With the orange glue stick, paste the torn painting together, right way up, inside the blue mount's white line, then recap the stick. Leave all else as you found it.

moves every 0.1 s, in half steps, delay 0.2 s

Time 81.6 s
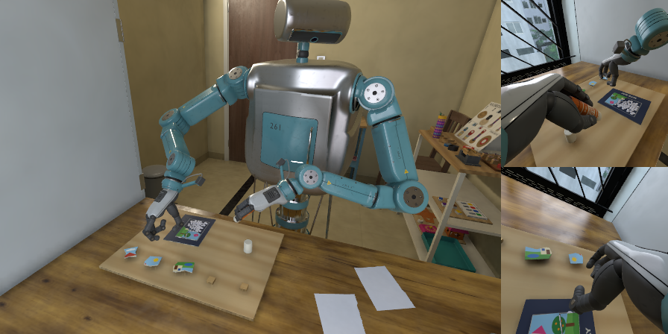C523 R444625403517597483437498423026t516519606i516576607m506543574e430565499 L501610414444576532561513578016t516470624i524439625m507438625e616591415

R487510449511460519500 L532496494519466507500e523508558
R491516464506470514500 L520498496512480503500e512502530
R495518478504482511500
R498512490502492505500
hold
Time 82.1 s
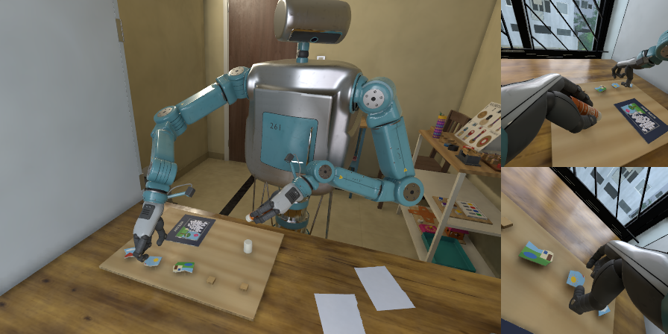C523 R440627389502600499472499404026t516519606i516576607m506543574e432559482 L511608412429567524531500595016t516470624i524439625m507438625e624594431

hold
R499500502500500500500
hold
R500500500
R500504500500498500500
R500508500500496500500
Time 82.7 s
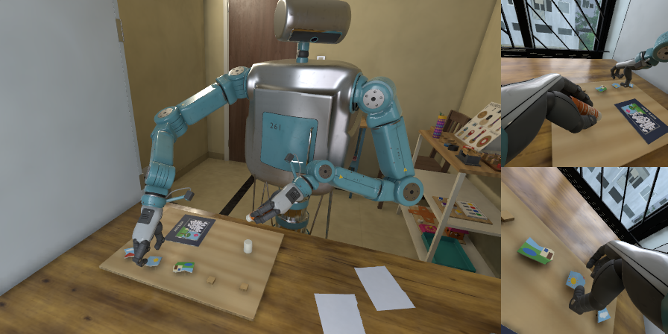C523 R439629388500600500475500403026t516519606i516576607m506543574e433559480 L511608412429567523531500595016t516470624i524439625m507438625e624594431

R497514501500496500500
R497518501
R499518502500498500500
R502516501
R500512500
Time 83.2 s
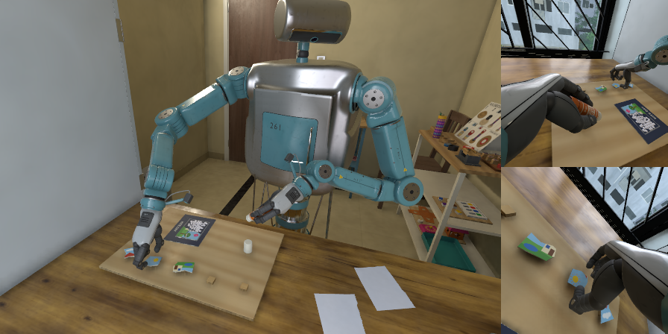C523 R439632388500600500478500403026t516519606i516576607m506543574e434560480 L511608412429567523531500595016t516470624i524439625m507438625e624594431

R500510500 Lt504476491m499511495
hold
hold
R500500500
Rt501504500i501495500
